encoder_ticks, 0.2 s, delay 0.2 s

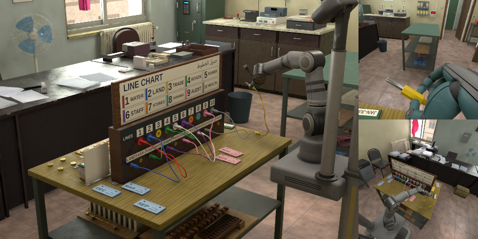R joints 36 7 20 108 115 -39 -39, 519 -235 278, 65 -12 -75, -17 -99 0, 2, tips 15 28 90, 15 49 91, 5 38 53. Torso joints 552. Base. Camera -706 1900 942, 59 -74 -32, -78 -62 -1
2457,2133,2275,3273,3361,1604,1600,2,15,28,90,15,49,91,5,38,53,552,0,0,2048

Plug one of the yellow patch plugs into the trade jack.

2459,2094,2281,3200,3451,1562,1512,0,19,53,72,22,24,71,5,38,53,552,0,0,2048
